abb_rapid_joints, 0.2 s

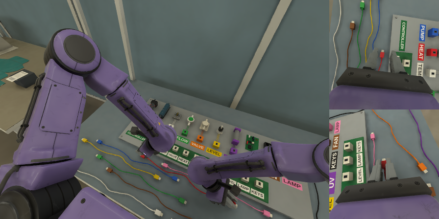R joints 103 -2 44 106 -45 -107 41, 343 -136 49, 0 -73 -69, -100 0 0, 15. L joints 127 23 27 128 -67 -81 16, 364 272 89, 3 54 -84, 100 -5 0, 36. Torso joints 737. Base. Camera 121 38 692, 61 30 -73, 45 -89 0
T_ROB_R: MoveAbsJ [103.4,-2.1,44.2,105.5,-45.3,-107.0,41.5], vmax, fine, tool0;
T_ROB_R: g_MoveTo 14.8;
T_ROB_L: MoveAbsJ [127.1,23.3,27.3,128.4,-67.1,-80.9,16.3], vmax, fine, tool0;
T_ROB_L: g_MoveTo 35.7;
Set_torso [736.9];
Set_base [0.0,0.0,0.0];

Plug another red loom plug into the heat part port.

T_ROB_R: MoveAbsJ [106.3,8.4,49.6,113.7,-52.0,-101.7,38.6], vmax, fine, tool0;
T_ROB_R: g_MoveTo 0.0;
T_ROB_L: MoveAbsJ [121.4,10.8,27.3,123.0,-62.0,-85.3,23.6], vmax, fine, tool0;
Set_torso [735.7];
